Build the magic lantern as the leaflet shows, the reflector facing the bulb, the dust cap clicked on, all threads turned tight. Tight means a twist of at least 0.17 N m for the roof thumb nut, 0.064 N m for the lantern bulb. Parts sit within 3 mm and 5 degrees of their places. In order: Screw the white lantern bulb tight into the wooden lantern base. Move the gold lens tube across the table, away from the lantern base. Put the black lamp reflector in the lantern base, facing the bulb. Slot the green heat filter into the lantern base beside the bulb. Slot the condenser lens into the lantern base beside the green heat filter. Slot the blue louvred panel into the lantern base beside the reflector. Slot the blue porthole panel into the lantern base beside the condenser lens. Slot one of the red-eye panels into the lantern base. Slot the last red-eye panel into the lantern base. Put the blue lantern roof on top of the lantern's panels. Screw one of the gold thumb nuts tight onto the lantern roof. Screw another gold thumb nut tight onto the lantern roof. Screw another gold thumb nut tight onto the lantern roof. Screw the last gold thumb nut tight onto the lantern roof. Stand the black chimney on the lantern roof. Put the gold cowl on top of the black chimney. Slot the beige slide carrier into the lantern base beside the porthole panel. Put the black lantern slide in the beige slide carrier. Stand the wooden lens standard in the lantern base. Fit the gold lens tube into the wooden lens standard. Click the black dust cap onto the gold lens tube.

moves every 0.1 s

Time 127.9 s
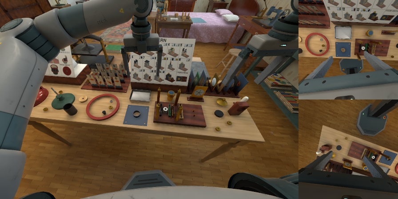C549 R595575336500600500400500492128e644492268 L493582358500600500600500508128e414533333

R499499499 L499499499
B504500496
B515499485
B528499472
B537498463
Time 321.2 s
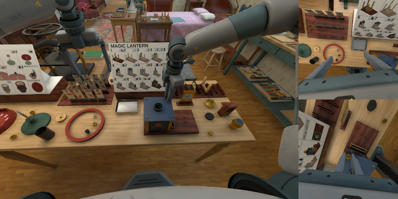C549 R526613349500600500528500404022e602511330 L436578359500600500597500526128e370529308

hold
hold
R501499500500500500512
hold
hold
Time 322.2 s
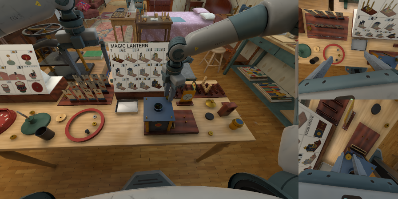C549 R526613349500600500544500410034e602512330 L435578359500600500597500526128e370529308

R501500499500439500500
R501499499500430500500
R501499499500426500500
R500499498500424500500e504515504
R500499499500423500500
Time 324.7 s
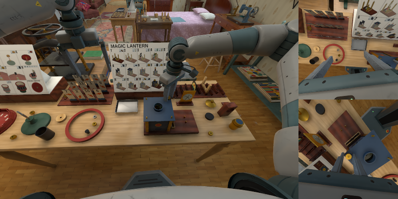C549 R526614349500600500432500427034e609533333 L435578359500600500597500526128e370529308

R500499499500463500500e498502501
hold
hold
R501499498500497500466
hold
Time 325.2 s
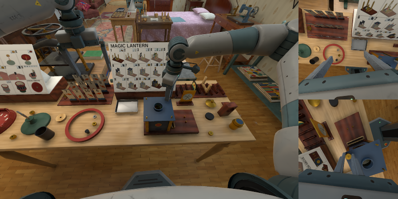C549 R526613349500600499452499412022e609532333 L435578359500600500597500526128e370529308

R501499499
hold
R501499500501503500500
R501499500501513499500
R501499500501527499500
R501499500501544499500
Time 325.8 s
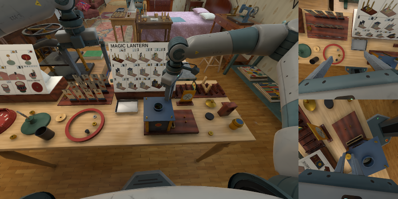C549 R526613349500600500439500421022e609532333 L435578359500600500597500526128e370529308

R501499500500557500500e498495500
R501500499500566500500
R501500499500569500500
R501500499500571500500e497494500
R501499499500571500500
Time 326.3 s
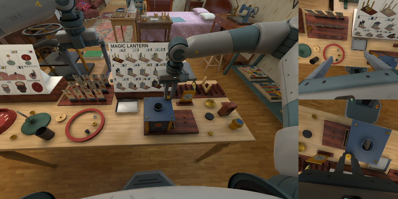C549 R526614349500600500400500498022e608531333 L435578359500600500597500526128e370529308

R501500499500571500500
R501500499500571500500e496493500
R500499499500570500500
R500499499500570500500
R500499499500570500500e496493500
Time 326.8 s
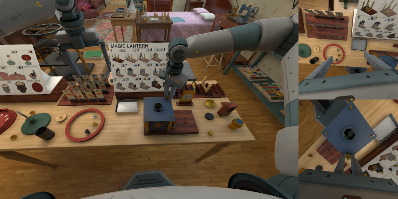C549 R526614349500600500441500581022e608528333 L435578359500600500597500526128e370529308

R500499500500571500500
R500500500500571500500
R500500500500571500500e494491500
R500500500500571500500
R500499500500571500500
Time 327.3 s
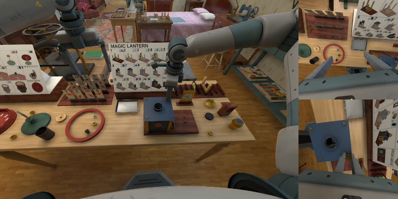C549 R526614349500600500532500595022e607524332 L435578359500600500597500526128e370529308

R500499500500571500500e495490499
R500499500500572500500
R501499500500572500500
R501499500501572500500
R501499499501571500500e494490499
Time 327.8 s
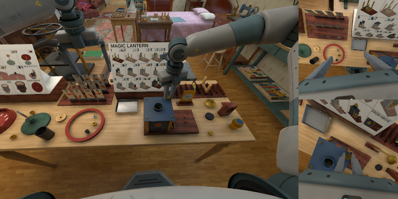C549 R526614349500600500596500528023e606520332 L436578359500600500597500526128e370529308

R501499499500570499500
R501499499500563500500
R500499499500552500500
R500499499500535500500
hold
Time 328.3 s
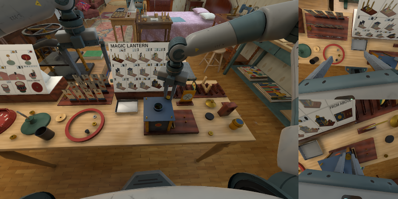C549 R526614349500600500590500457022e604517331 L435578359500600500597500526128e370529308

hold
hold
hold
hold
R500499499500512500500e497495500
R500499499500522500500
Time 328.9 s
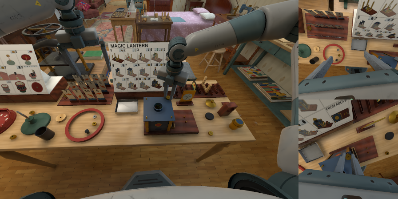C549 R526614349500600500587500450022e604517331 L435578359500600500597500526128e370529308

R500499499500531500500
R500499499501533500500
R500499499501525500500
hold
R500499499500506500500
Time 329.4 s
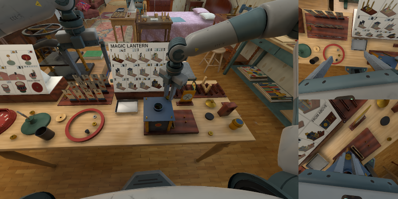C549 R526614349500600500565500424024e603514331 L435578359500600500597500526128e370529308

hold
hold
hold
R500499499500501500511
hold
hold
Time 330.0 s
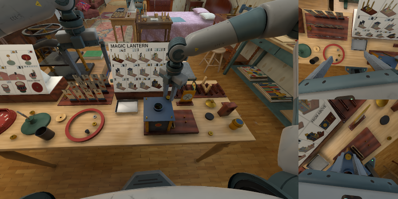C549 R526614349500600500564500423034e603514330 L435578359500600500597500526128e370529308

hold
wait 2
R501485499500499500500
R504471498500497500500
R516464491500488500500
R532468482500476500500
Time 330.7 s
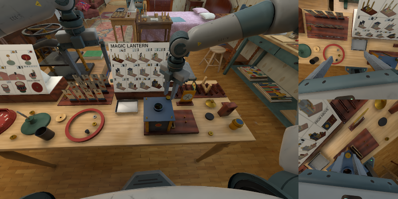C549 R528607348500600500567500426034e605511328 L436578359500600500597500526128e370529308

R547489474500465500500e549505473
R557510469500457500500e556519471
R562527467500454500500e559529469
R563534466500452499510
R563535465500452499500
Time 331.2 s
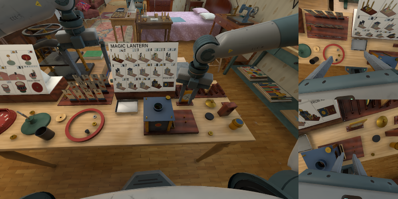C549 R546609339500600500594500465034e627517316 L435578359500600500597500526128e369529308

R563536464499452499500
R562536464499452500500
R562536465499452500500e555548443
R562537465500452500500e551550436
R561539466500453499500e547552432
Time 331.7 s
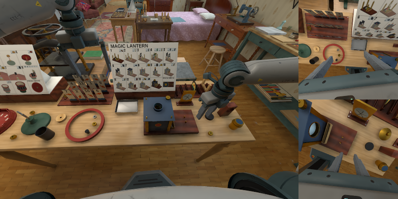C549 R573625325499600500593501536044e650535295 L435578359500600500597500526128e369529308

R553545470500459499500e537546439
R543549475500466499500
R529548483500477499500
R516542490500487499500e505522488 Le501501501
R507528495
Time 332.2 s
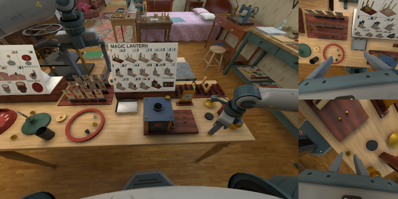C549 R589643316500600500570500572044e660550278 L435578359500600500597500526128e369530308

R502515498
R501505498501499500500
hold
hold
R499499499500500500500
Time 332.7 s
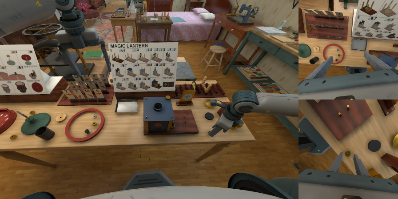C549 R590647315500600500568500573044e660552277 L435578359500600500597500526128e369529308

hold
hold
hold
hold
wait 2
R498498500
